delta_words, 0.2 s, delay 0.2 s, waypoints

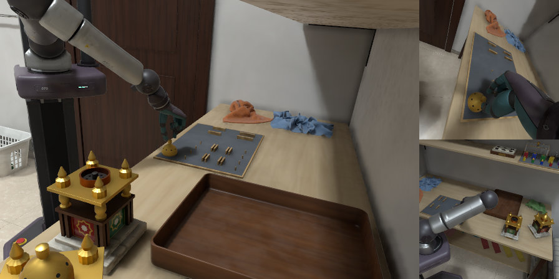R -111 393 1007, 0 100 0, 67 0 74, 14, tips 15 26 125, 15 66 126, 7 43 74, -10 40 66, -22 39 60. Camera 472, 3 37 93, 100 -8 0

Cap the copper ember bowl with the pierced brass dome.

R down 14 cw 1 close 1t500500500i501500500m500500500r500500500l500501500
